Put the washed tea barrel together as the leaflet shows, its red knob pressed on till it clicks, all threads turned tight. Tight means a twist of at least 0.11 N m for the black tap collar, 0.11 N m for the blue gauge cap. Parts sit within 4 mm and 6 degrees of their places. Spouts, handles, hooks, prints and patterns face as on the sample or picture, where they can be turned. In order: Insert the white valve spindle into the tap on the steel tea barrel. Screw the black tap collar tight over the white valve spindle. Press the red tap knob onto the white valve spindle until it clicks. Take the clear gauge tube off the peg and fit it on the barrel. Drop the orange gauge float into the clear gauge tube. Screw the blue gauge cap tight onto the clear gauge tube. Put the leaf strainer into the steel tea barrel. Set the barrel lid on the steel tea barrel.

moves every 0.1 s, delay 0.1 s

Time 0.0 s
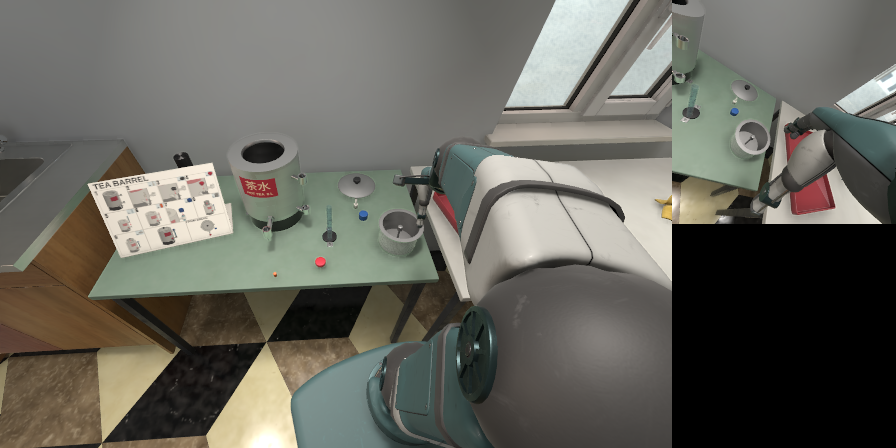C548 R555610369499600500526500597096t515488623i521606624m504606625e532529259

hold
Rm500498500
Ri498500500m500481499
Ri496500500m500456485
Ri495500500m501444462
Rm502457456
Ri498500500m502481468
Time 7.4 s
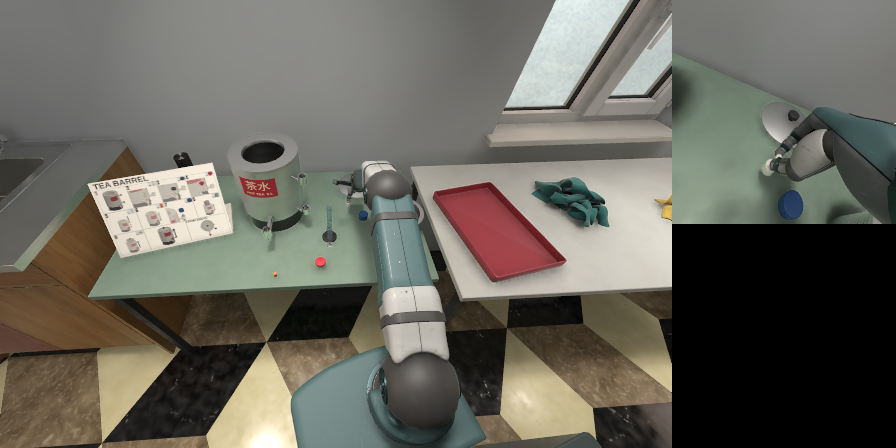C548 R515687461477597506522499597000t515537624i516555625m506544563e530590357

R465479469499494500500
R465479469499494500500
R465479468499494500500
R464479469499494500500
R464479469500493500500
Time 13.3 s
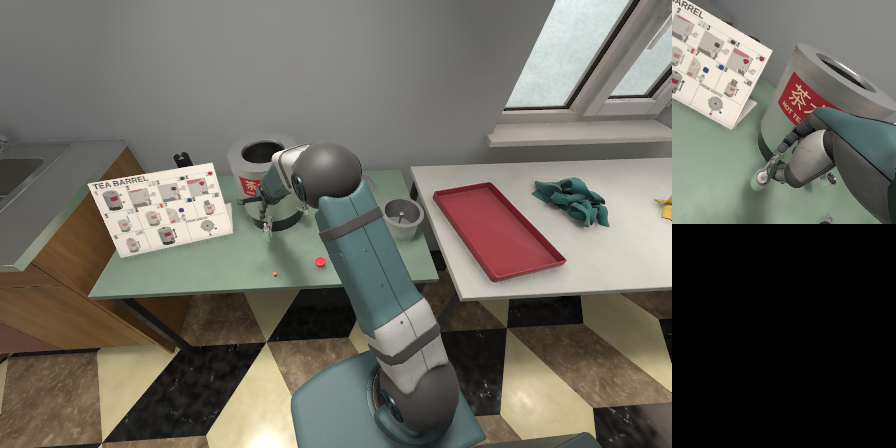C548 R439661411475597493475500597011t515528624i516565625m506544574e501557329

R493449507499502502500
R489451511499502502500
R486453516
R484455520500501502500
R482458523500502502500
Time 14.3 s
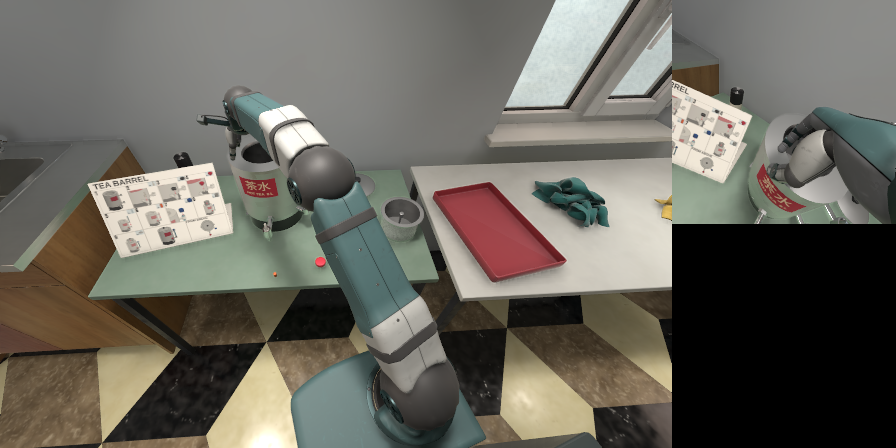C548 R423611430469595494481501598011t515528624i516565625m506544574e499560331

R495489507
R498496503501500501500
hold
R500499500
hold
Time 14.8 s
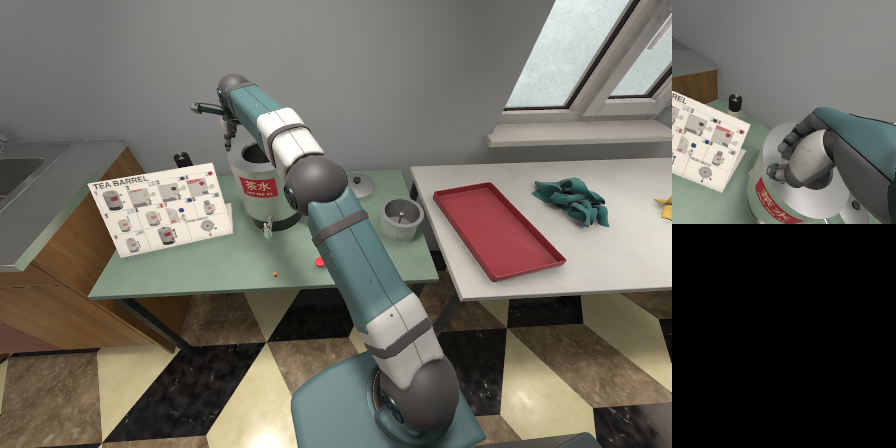C548 R421607433468595494482500598011t515528624i516565625m506544574e496566335

B506500501
B518500503
B531500506
B541500508
B550501510
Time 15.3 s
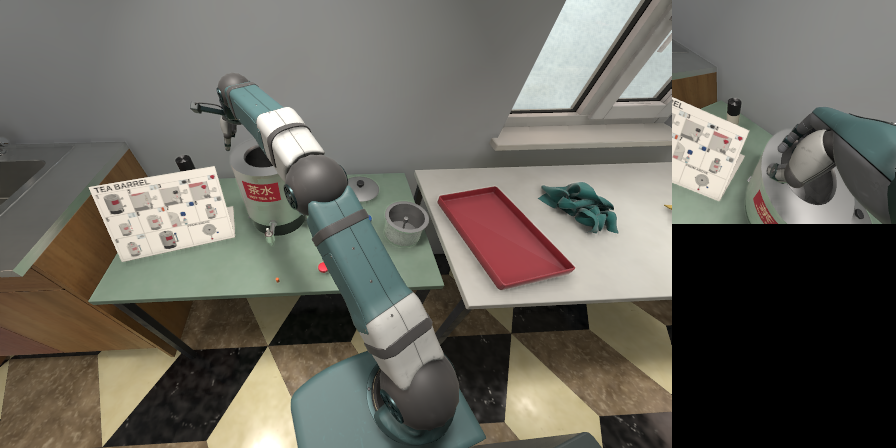C548 R421607433468594494482500598011t515528624i516565625m506544574e497566333

R500500500 B558501512
B563501511
B565501510
B564501511
B560501511
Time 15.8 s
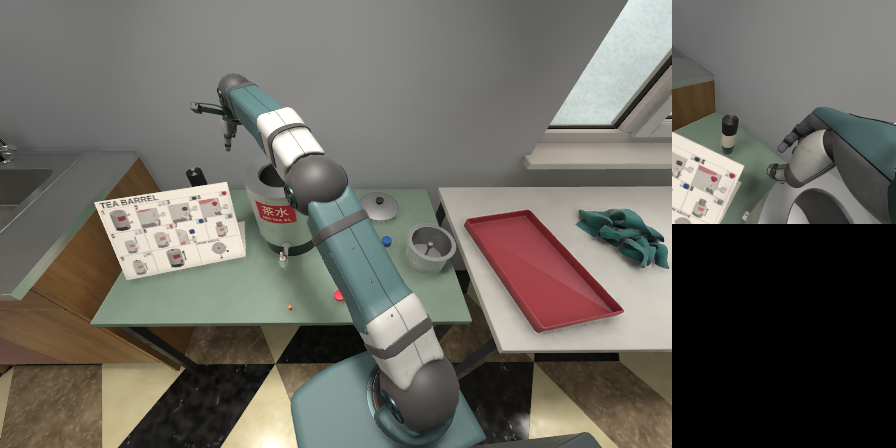C548 R421607432468595494482500598011t515528624i516565625m506544574e496566334

B555500510
B547500508
B538500507
B526500506
B513500503
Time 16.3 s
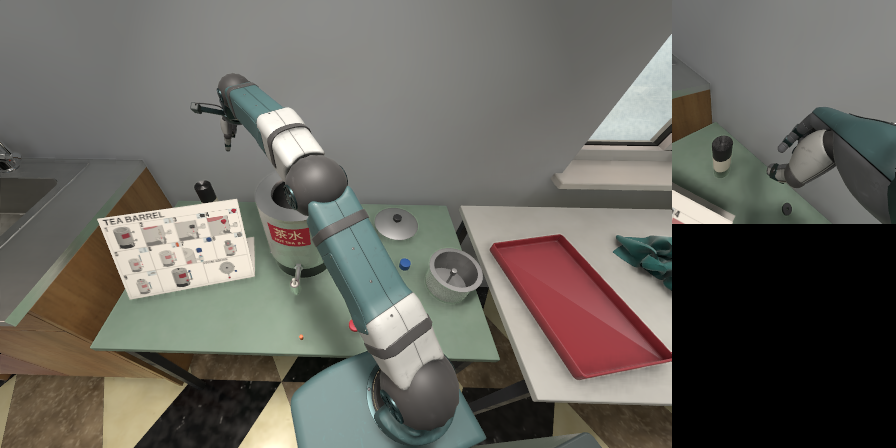C548 R421608432468595494482500598011t515528624i516565625m506544574e496566334

hold
hold
hold
hold
hold
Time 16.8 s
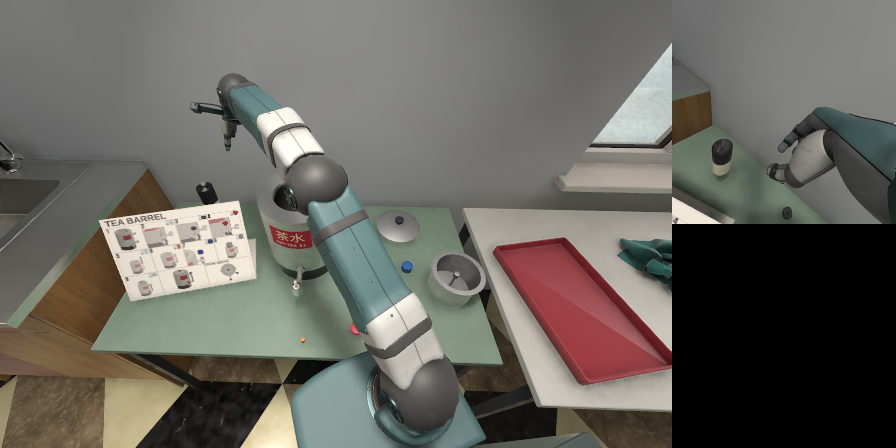C548 R421607433468595494482500598011t515528624i516565625m506544574e496566334

hold
hold
hold
R508500494499501500500t500493500i500508500
R518500486498502499500t500481500i500520500
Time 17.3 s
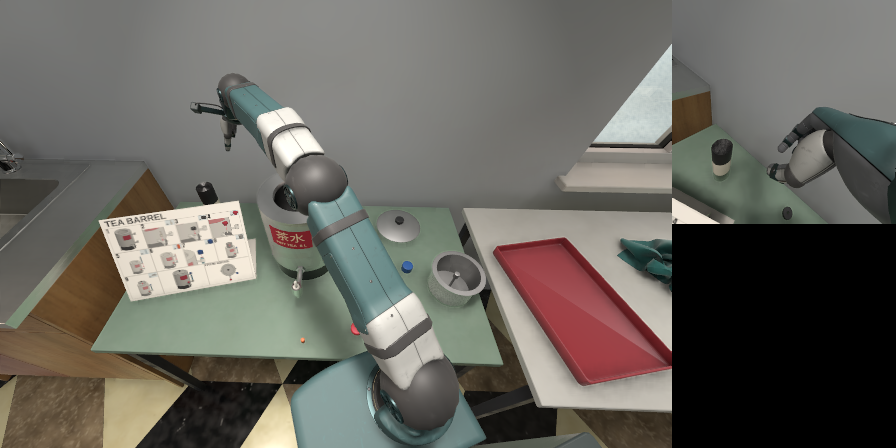C548 R422607432468595494482500598011t515528624i516565625m506544574e496566334

R529500477496502498500t500470500i500530500
R536501472495503498500t500469500i500530499
R539501470495504498500t500478499i500521498
R541501469494504498500t500487498i500511498
R541501469494504497500
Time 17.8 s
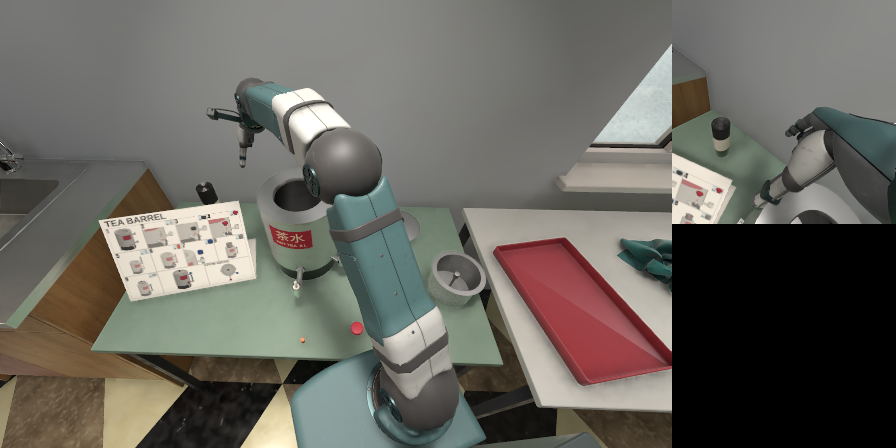C548 R439608419470595489488507599067t515492624i515603625m506544575e506548323

R540502469494504497500
R541502469493505497500
R541501469493505497500
R541501470494505497500
R541502470494506498500
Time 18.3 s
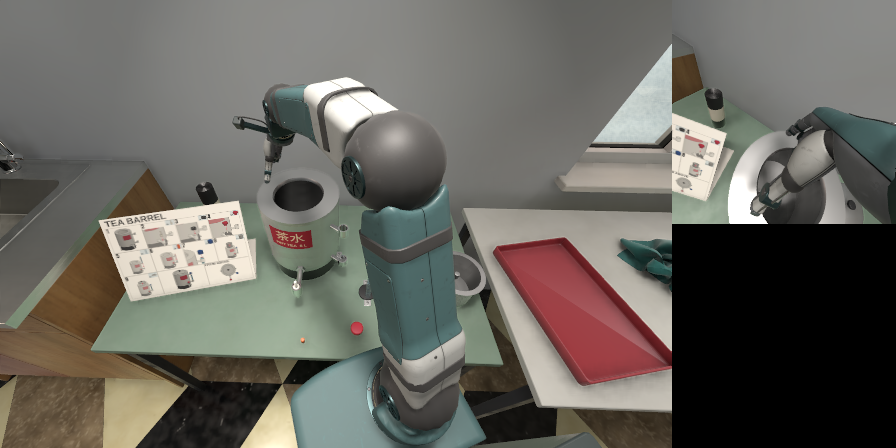C548 R460609402472594482497518598071t515488623i515604624m506544575e518536308

R541502470494506498500
R541501470494506498500
R540501470494506498500
R538501471494506498500
R531501478495505498500
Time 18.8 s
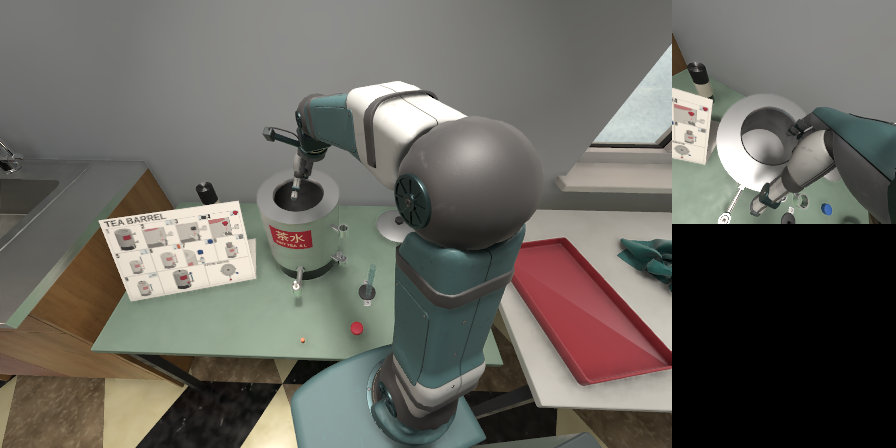C548 R482610385473593476510527596071t515488623i515604624m506544575e529530292

R522501485496504498500
R512501494497502499500
R505500499
hold
hold
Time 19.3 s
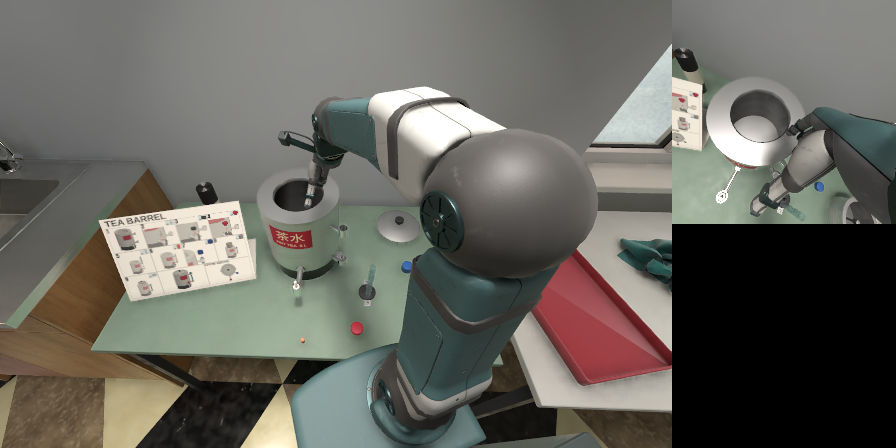C548 R489610379473593473515531594071t515488623i515604624m506544575e532528285

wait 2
R500498500
R500493500e500493500
R500485500e500485500
R500479500e500480500
R500475500e500479499
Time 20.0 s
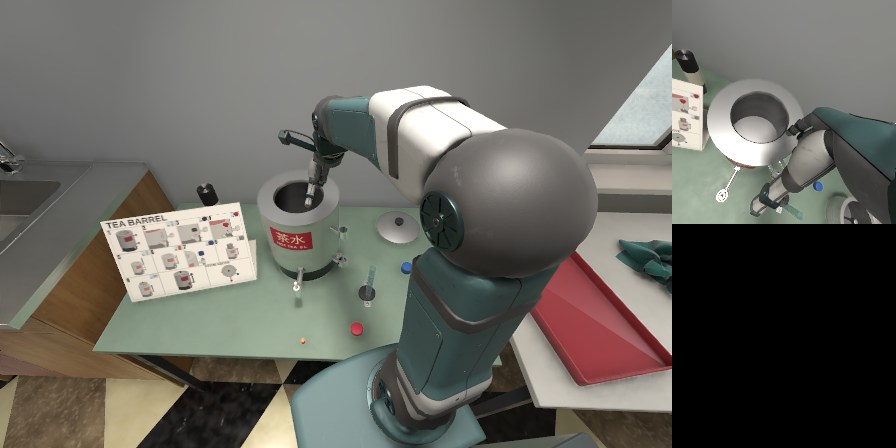C548 R490609379473593473515531594071t515488623i515604624m506544575e532528285

R500475500e500479499
R500478500e500479500
R500478500e500479500
R500479500e500479500
R500479500e500479500
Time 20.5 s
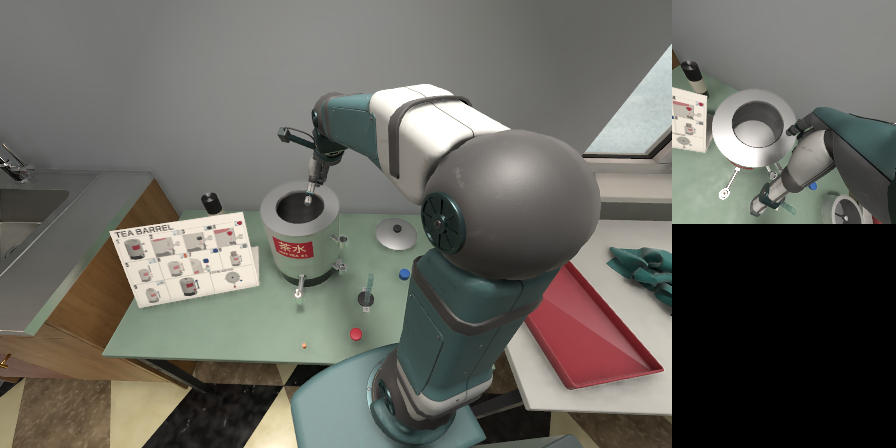C548 R489608379473593473515531594071t515488623i515604624m506544575e532528285

R500480500e500479500
R500480500e500479500
R500480500e500479500
R500483500e500479501
R500489500e499483502
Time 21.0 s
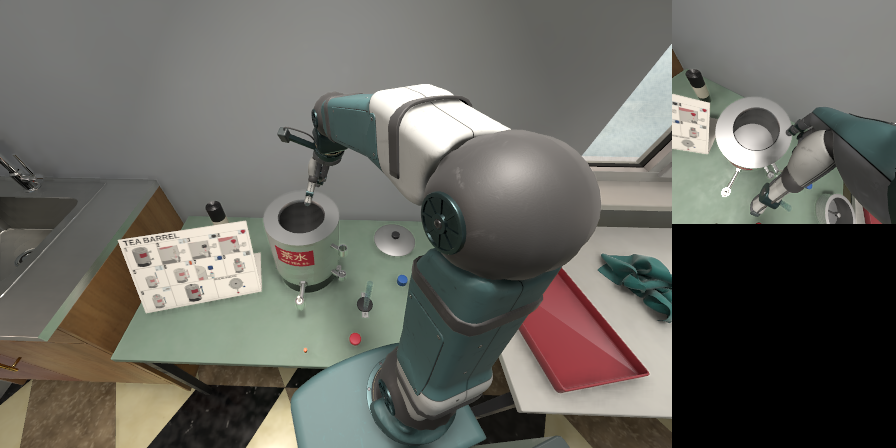C548 R489608379473593473515531594071t515488623i515604624m506544575e532528285

hold
hold
hold
hold
hold
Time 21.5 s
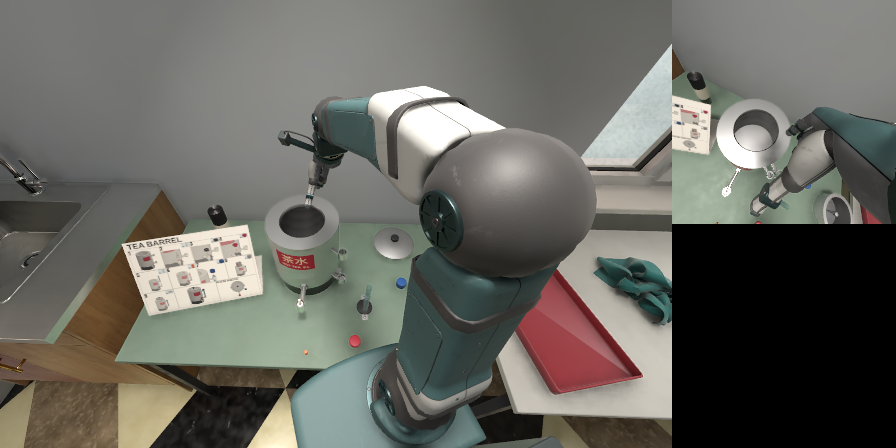C548 R489610379473593473515531594071t515488623i515604624m506544575e532528286

B500500502
B500500512
B500500527
B500500542
B500500554
R499500500 B500500564
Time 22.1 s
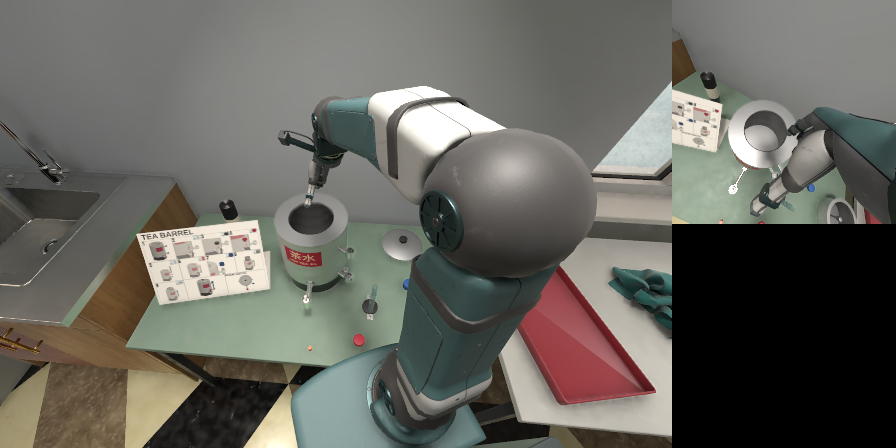C548 R489610379473592473515531594071t515488623i515604624m506544575e531528285

B500500570
B500500572
B500500570
B500500565
B500500556
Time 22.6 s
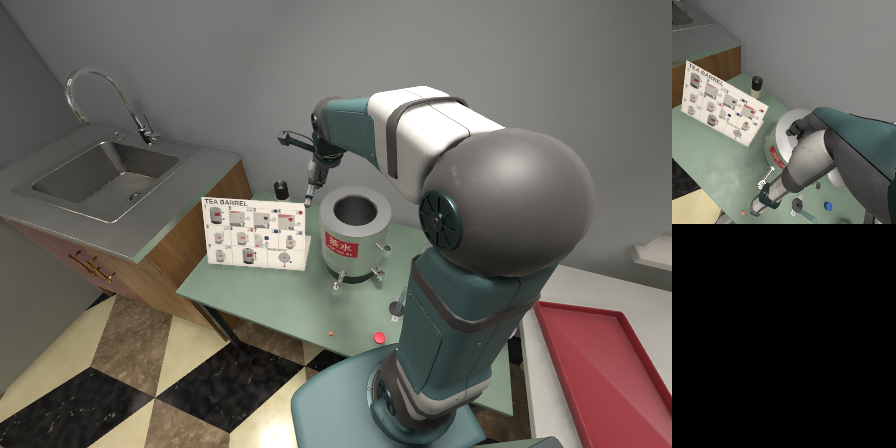C548 R489610379473592473514531594071t515488623i515604624m506544575e532528286

B500500545
B500500531
R501500500 B500500515
B505500509
B515500519
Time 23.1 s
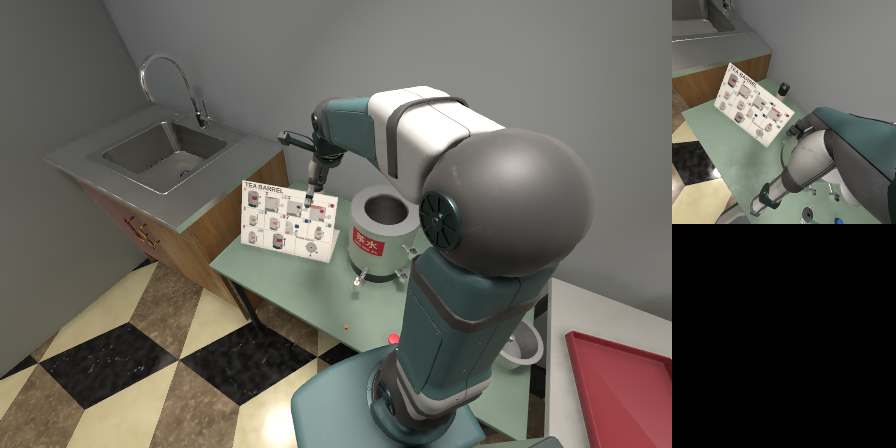C548 R489610379473593473514531594071t515488623i515604624m506544575e532528286

B529501537
B540502553
B548503562
R499500501 B550503565
B548503562
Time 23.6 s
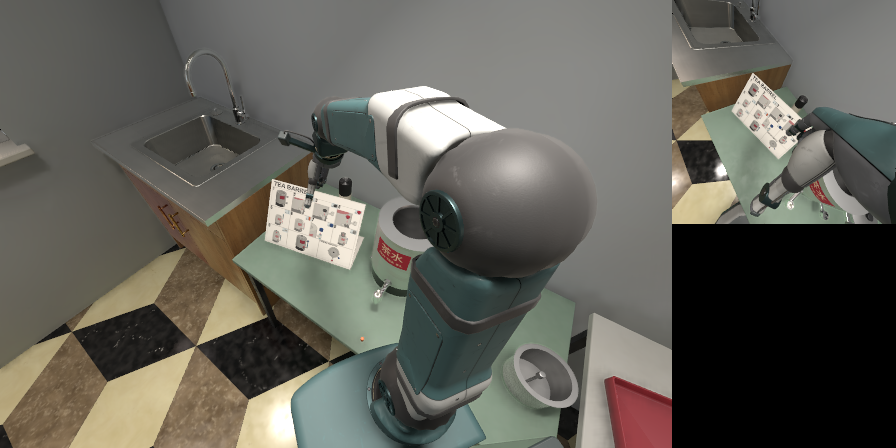C548 R489610379473592473515531594071t515488623i515604624m506544575e532528285

B543502555
B533501542
B521501526
hold
R502499497 B502500495
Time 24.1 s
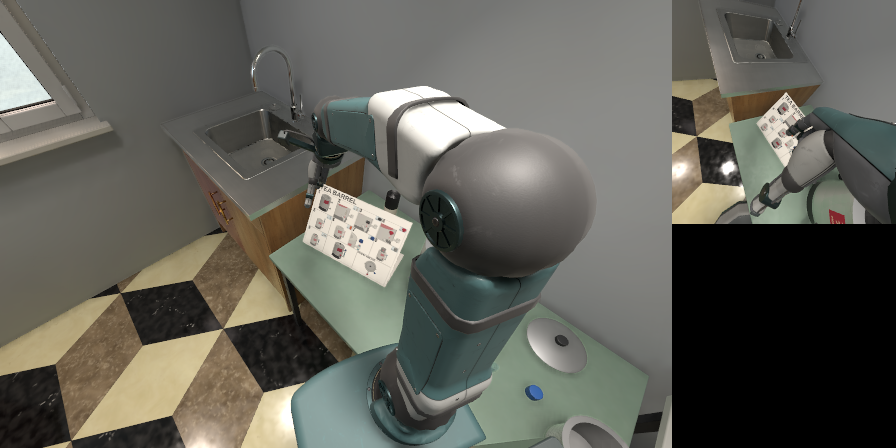C548 R490610379473592473515532594071t515488623i515604624m506544575e532528285

B503500483
B507500474
R500501503 B510500465
B512500456
B515500447
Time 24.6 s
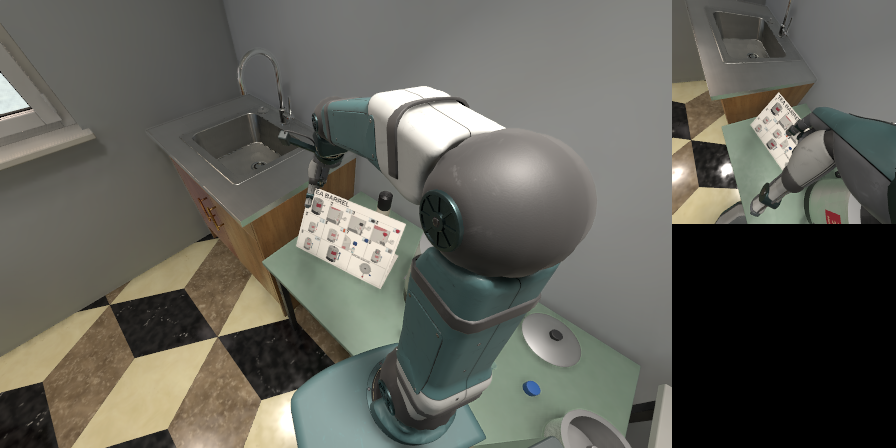C548 R490610379473593473515531594071t515488623i515604624m506544575e532528286

R501500500 B517499440
R500501502500501500500 B518499433
B520499429
R501499500 B521499425
B522499420
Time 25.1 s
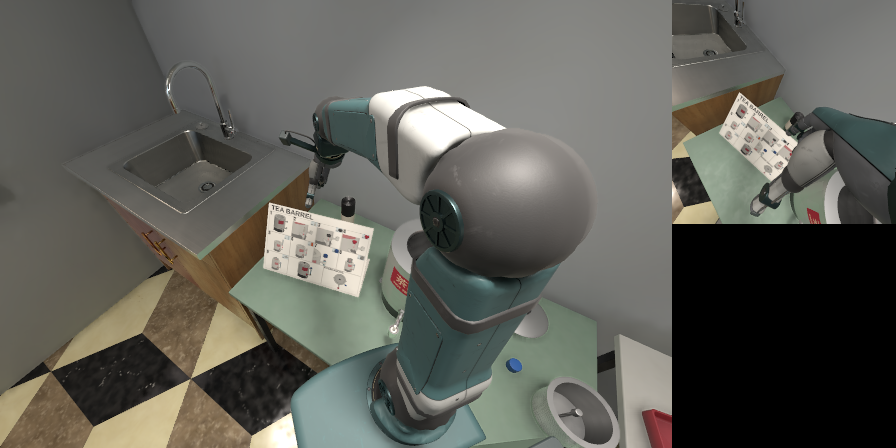C548 R490610380473592473515531594071t515488623i515604624m506544575e532528286

R501500501 B523498417
B524498416
B523498417
B522498419
B522498422
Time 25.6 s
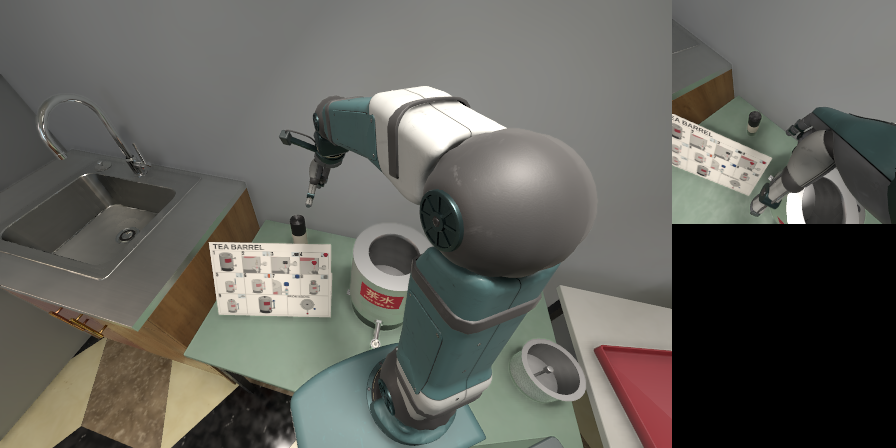C548 R490610380473592473515531594071t515488623i515604624m506544575e532528285

B521498426
B520499431
B518499437
B516499444
R500500499 B513499451
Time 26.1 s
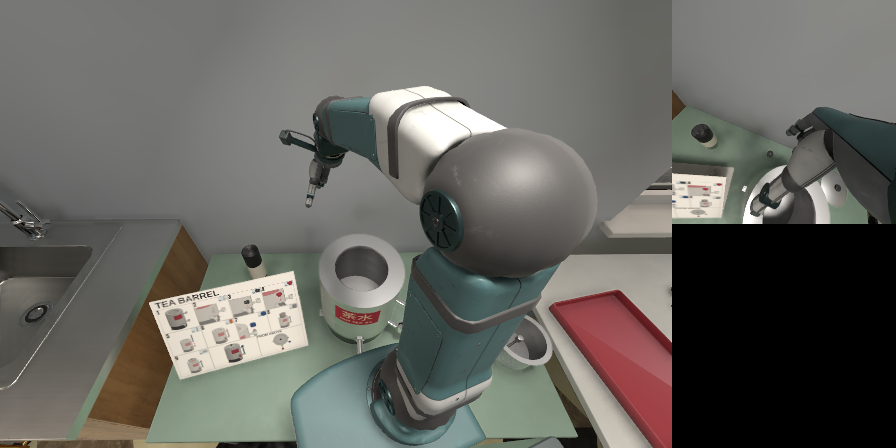C548 R490610380473592473515531594071t515488623i515604624m506544575e532528285

B511499460
B509499469
B507500479
B504500489
R499499499500499500500
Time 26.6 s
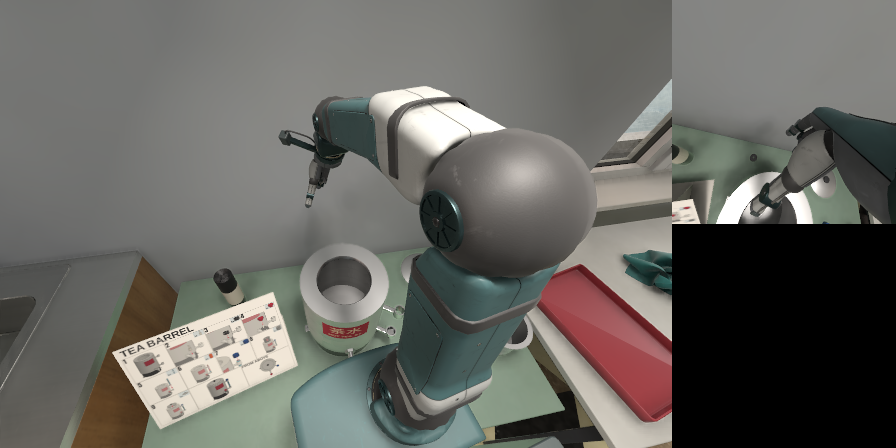C548 R490610379473592473515531594071t515488623i515604624m506544575e532528285

hold
R500500499500500500500
hold
hold
hold
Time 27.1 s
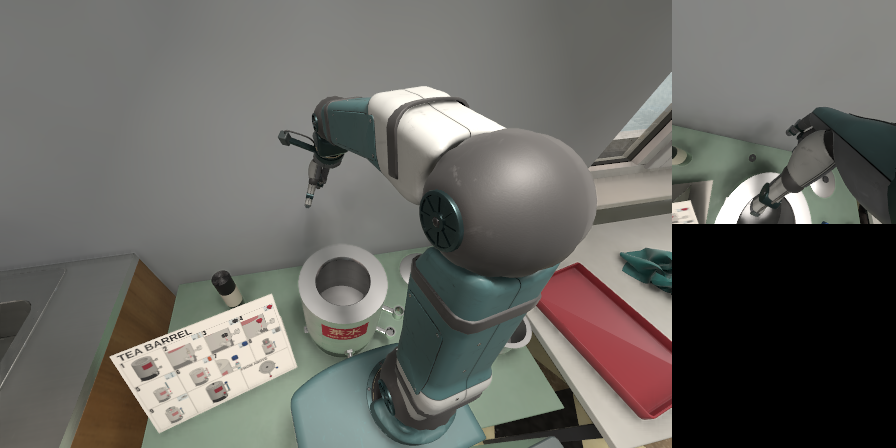C548 R489610379473592473515531594071t515488623i515604624m506544575e532528286

hold
R498511501497500499500
R496524503494501499500
R492537506491502498500
R490546507489502497500
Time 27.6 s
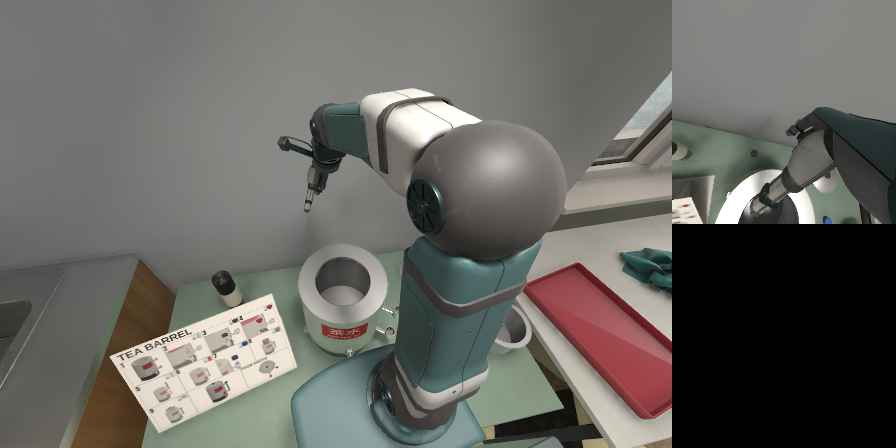C548 R489615380474592469516535592071t515488623i515604624m506544575e530529290

R490552506488502497500
R490553506488503496500
R490553506488503496500
R490552506488503496500
R491552506489503496500
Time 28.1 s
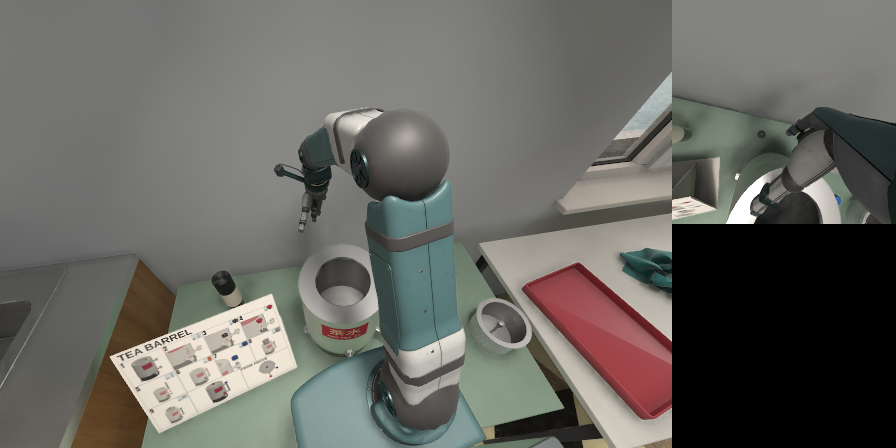C548 R483644382478583449524555580071t515488623i515604624m506544575e521538312

R491552505490502496500
R492552504491502496500
R494551504493502497500
R496549503495502498500
R497547502497501499500
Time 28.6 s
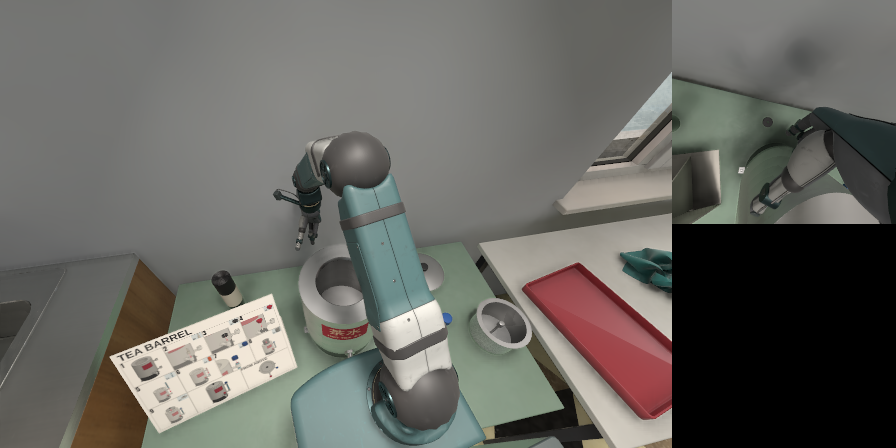C548 R479669384482575437531566569071t515488623i515604624m506544575e511555333

R498546501
R499545500499500500500
R500545500
R500546500
R500546500501501500500
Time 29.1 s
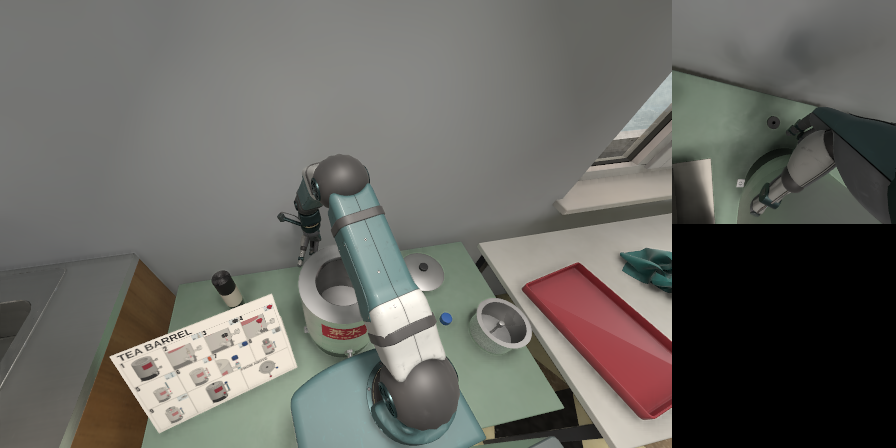C548 R478697385483573433532568566071t515488623i515604624m506544575e506572344

R500545500
R500542500
R500536499
R500525500
R500513500
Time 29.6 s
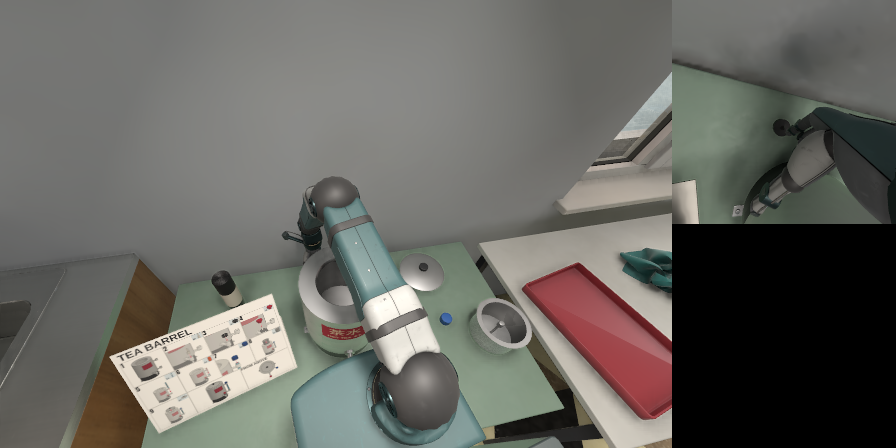C548 R478719385483573434533568566071t515488623i515604624m506544575e503589350

R500505500
hold
hold
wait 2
R500506500
R500512500
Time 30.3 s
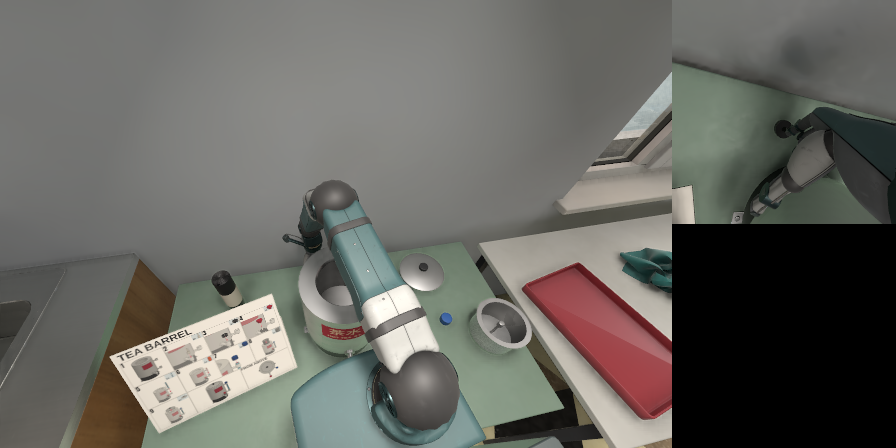C548 R478721385482573434533567566071t515488623i515604624m506544575e503592351

R500514500
R501511500
R501508500
R499505501500499500500
R494503499501496501500
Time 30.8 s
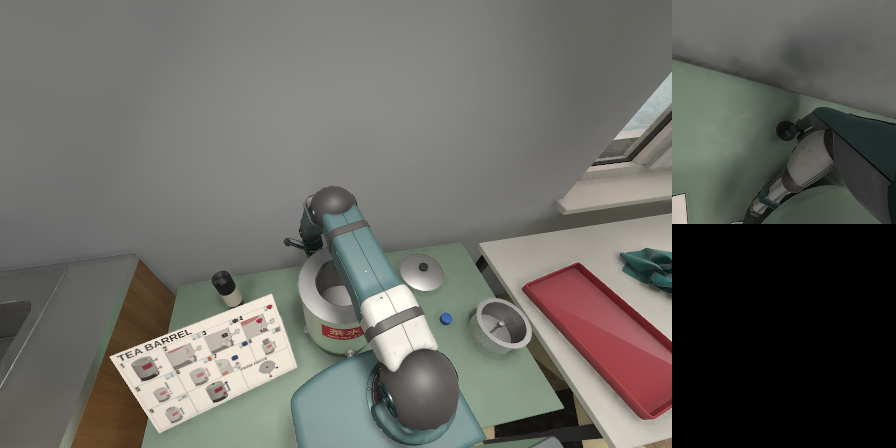C548 R478726385482573434533568566071t515488623i515604624m506544575e502597352

R489502497502492502500
R484501496502487502500
R481500496502485502500i500503499
R480501496503484503500
R480501497504483503500i501503499
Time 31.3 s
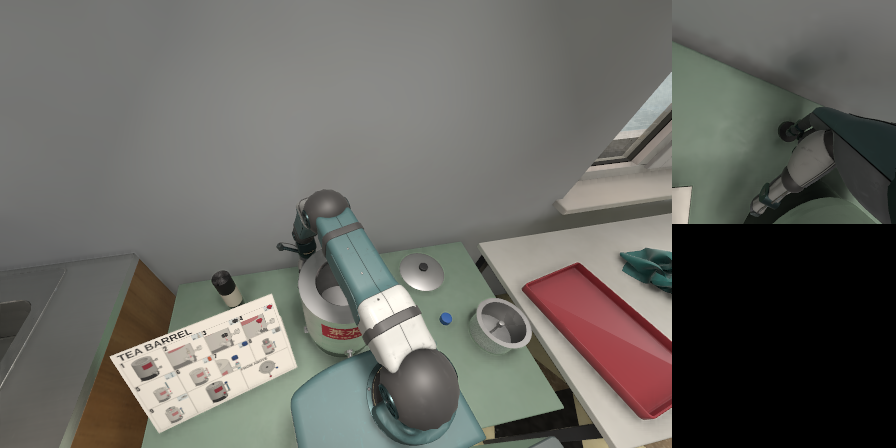C548 R472728384492575434519566572071t515488623i515604624m506544575e498598350

R481501497504483503500
R482501497504484503500
R482502497504484503500
R482502497505484503500
R482502497505484503500
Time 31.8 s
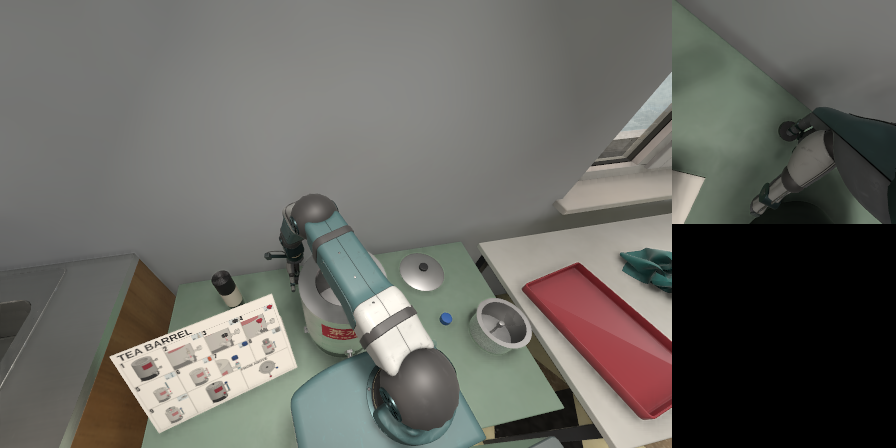C548 R462728382507579439491561579072t515488623i515605624m506544575e492598347

R482502498505484503500i502502499
R483502498505484503500
R484502498506484503500
R484503498506484503500i501504498
R483503498506485502500i500506498
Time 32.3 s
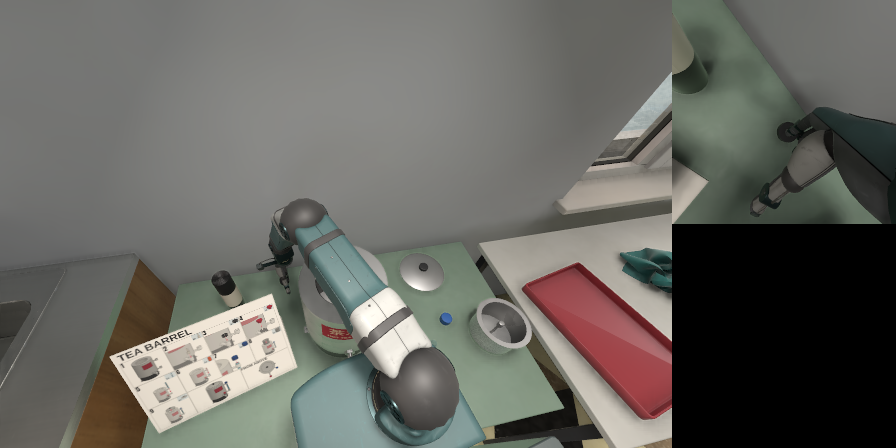C548 R454730381519586452464552578070t515488623i516603625m506544575e487598344

R483502499506485502500
R483503499506485502500i500507497
R483503500507484502500
R483503500507484502500i501503499
R483503499506485501500
